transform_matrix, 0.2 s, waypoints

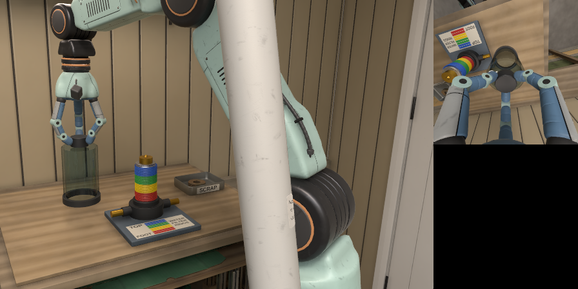R 517 -29 1056, 1 0 -100, 93 36 1, 33, tips 0 -24 145, 21 12 146, -21 12 146. Base. Camera -232 549 1275, 53 -81 -24, -83 -55 4
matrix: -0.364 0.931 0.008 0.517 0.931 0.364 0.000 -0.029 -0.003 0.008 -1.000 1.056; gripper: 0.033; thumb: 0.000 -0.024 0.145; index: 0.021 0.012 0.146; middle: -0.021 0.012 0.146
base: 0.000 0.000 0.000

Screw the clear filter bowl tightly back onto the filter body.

matrix: -0.711 0.703 0.004 0.513 0.703 0.711 -0.005 -0.035 -0.006 -0.001 -1.000 1.097; gripper: 0.018; thumb: 0.000 -0.003 0.136; index: -0.005 -0.003 0.130; middle: 0.006 -0.003 0.129
